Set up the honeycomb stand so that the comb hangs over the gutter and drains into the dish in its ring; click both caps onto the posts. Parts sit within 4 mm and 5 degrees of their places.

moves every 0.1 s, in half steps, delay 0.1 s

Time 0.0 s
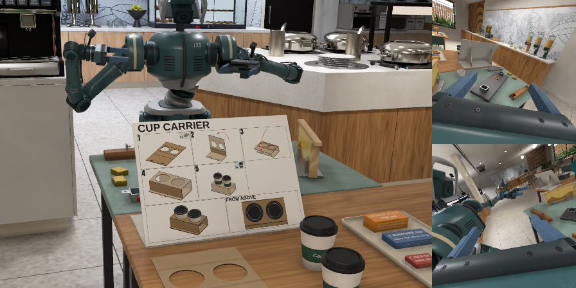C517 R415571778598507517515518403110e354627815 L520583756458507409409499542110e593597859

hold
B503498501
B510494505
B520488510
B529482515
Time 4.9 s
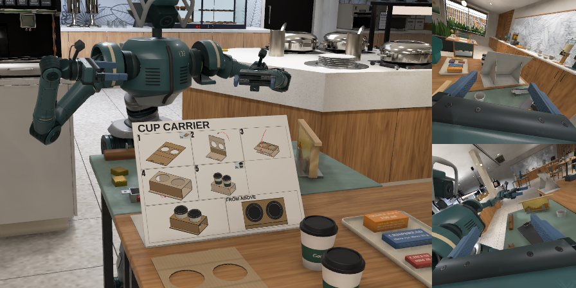C517 R426571669588507546544518412110e357627686 L533583680488507401401499512110e571597801

B503498501
B502498501
B502499501
hold
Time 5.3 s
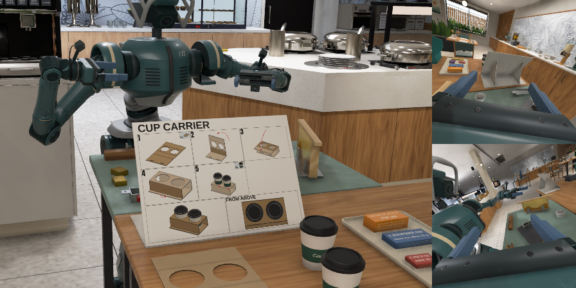C517 R426571668588507546545518412110e357627685 L533583680488507401401499512110e570597800

hold
hold
hold
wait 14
L506516486512494502484
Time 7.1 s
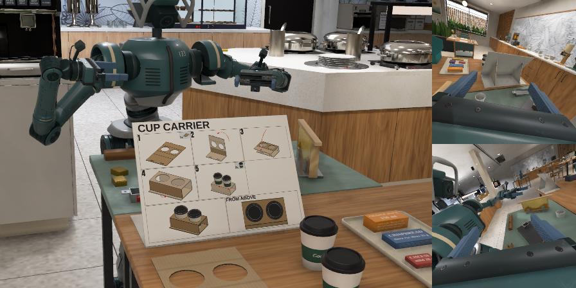C517 R426571668588507546545518412110e357627685 L533583680488507401401499512110e570597800

L511534472528490503500
L515556452540486505500
L520574435548482505500
L522582427552482505500
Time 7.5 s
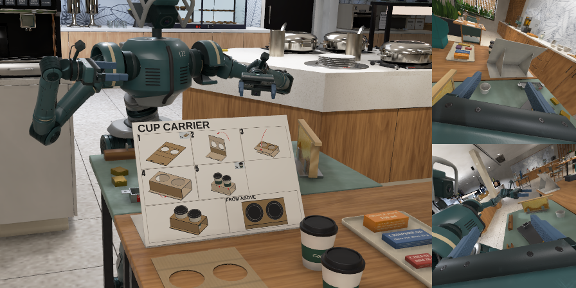C517 R426571668588507546545518412110e357627685 L537594670498534406400494500094e571598784

L522584427550482505500
L522584429550482505500
L522584429550482505500
L522584429548482505500
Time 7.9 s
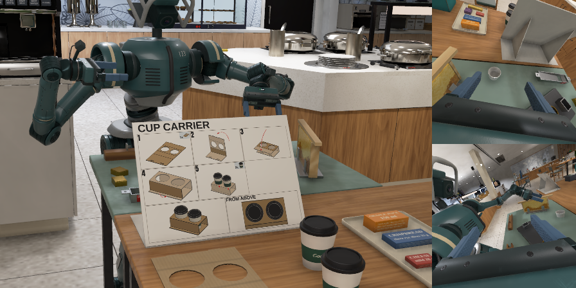C517 R426571668588507546545518412110e357627685 L541613654507567426401494485094e566597760

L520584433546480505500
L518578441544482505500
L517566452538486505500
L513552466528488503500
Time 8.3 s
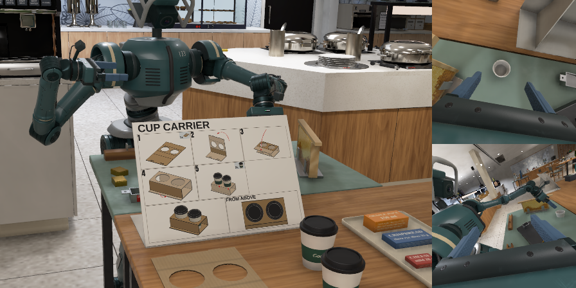C517 R426571668588507546545518412110e357627684 L545629640512588454404498471094e554595738

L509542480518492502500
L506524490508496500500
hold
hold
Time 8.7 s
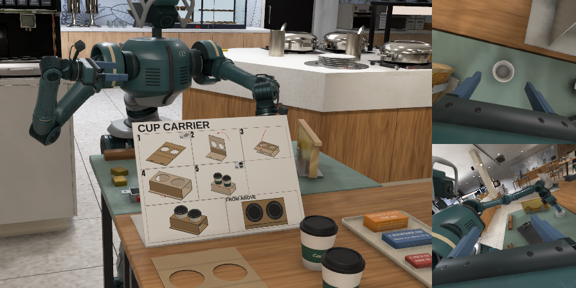C517 R426571668588507546545518412110e357627685 L546635638514592462405501468094e549594732

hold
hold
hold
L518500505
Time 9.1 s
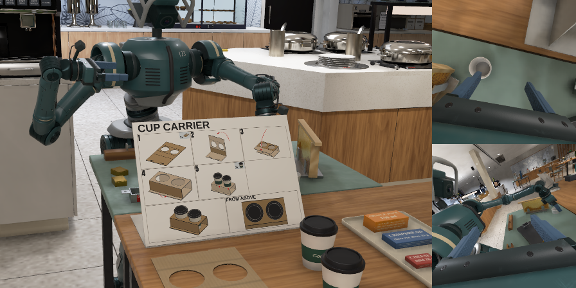C517 R426571668588507546545518412110e357627685 L546635638514591462405501468094e549594732

L538500513
L553500521
L555500522500498500500
L547500519
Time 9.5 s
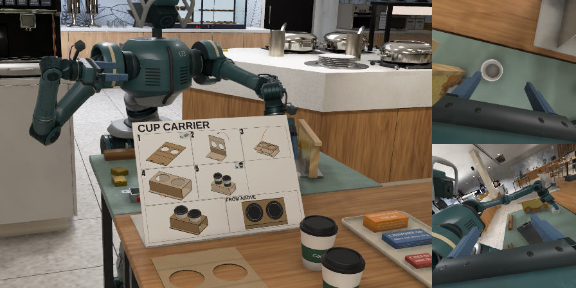C517 R426571668588507546545518412110e357627685 L557635641514591462406501467094e553594737

L534500513
L518500505
hold
hold
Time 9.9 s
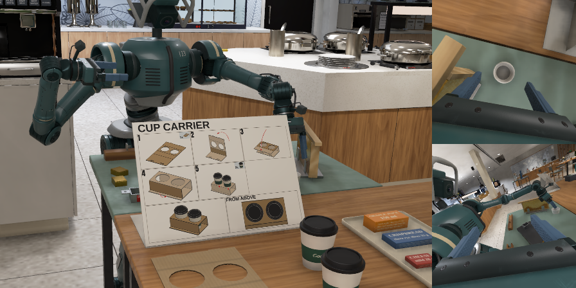C517 R426571668588507546545518412110e357627685 L561635643514592462406501467094e555594738

hold
L504524492
L507548482
L507560476
L507554478500500500482
